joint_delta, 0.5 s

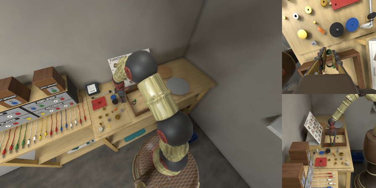R joints -10 18 31 92 1 39 -68, 586 101 103, 0 0 -100, 97 -22 0, 19. Torso joints 277. Base. Camera 44 164 899, 54 -24 -80, -41 -91 0

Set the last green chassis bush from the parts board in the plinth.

R616508490482494522389481 B500500500
